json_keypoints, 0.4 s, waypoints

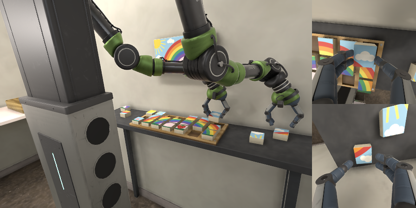R 509 -475 69, 10 -1 -100, 9 100 0, 53, tips 0 -35 145, 12 35 147, -12 34 146. L 486 -204 80, 16 11 -98, 1 -99 -11, 45, tips 0 32 145, 12 -30 147, -12 -30 147. Base. Camera -329 -454 408, 77 57 -29, 57 -82 -10
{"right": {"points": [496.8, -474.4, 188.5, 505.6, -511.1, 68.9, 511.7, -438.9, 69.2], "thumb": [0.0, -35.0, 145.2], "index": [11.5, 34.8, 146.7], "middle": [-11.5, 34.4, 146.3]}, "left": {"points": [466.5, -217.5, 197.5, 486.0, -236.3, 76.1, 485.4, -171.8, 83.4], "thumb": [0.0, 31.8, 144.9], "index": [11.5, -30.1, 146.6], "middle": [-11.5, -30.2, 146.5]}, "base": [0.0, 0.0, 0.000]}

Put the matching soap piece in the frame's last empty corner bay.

{"right": {"points": [496.4, -473.5, 178.3, 505.3, -510.8, 58.9, 511.5, -438.2, 58.9], "thumb": [0.0, -35.3, 145.2], "index": [11.5, 35.3, 146.6], "middle": [-11.5, 34.1, 146.3]}, "left": {"points": [469.1, -231.0, 179.9, 488.8, -242.4, 59.4, 488.7, -192.5, 65.1], "thumb": [0.0, 17.8, 142.2], "index": [11.5, -19.0, 143.9], "middle": [-11.5, -20.1, 144.6]}, "base": [0.1, 0.0, 0.000]}
